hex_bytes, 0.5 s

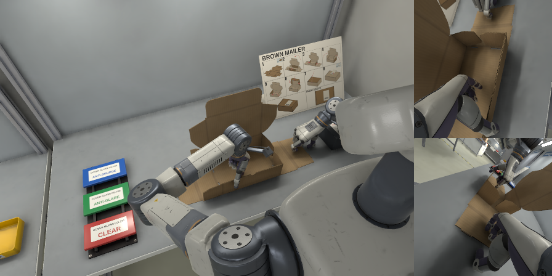R 355 870 713, -8 100 -3, -94 -8 -33, 29, tips 16 17 107, 16 77 107, 6 44 74, -10 40 66, -21 39 60. L 77 829 554, -17 89 -41, -34 -45 -83, 62, tips 19 7 123, 15 -97 126, 6 -43 75, -10 -40 66, -21 -38 60. Base. Camera 868, -4 74 68, 100 5 0

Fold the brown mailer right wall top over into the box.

8038F080C800800800B4E8008008008008008008008008008008008008008008007FA80280480080080059B8038057FF7FF80C805800800800800800800800800800800800800
